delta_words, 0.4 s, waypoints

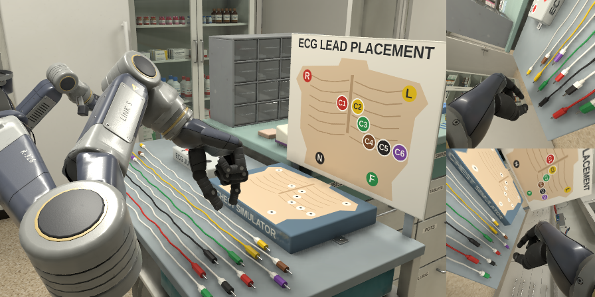R 1 285 608, 23 91 -36, 87 -2 49, 4, tips 15 33 124, 16 60 125, 6 44 75, -10 40 66, -21 39 60. L -379 347 1255, -22 88 43, -86 3 -51, 4, tips 15 -33 124, 16 -60 125, 6 -44 75, -10 -40 66, -22 -39 60. Base. Camera 422, 0 31 95, 100 1 0

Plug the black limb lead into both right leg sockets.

R left 28 down 40 away 40 tipnear 13 tipright 9 open 1t500500500i500501500m500500500r500500500l500500500 L down 17 near 10 tipaway 12 tipleft 6 open 1t500500500i500499500m500500500r500500500l500500500 B500500500
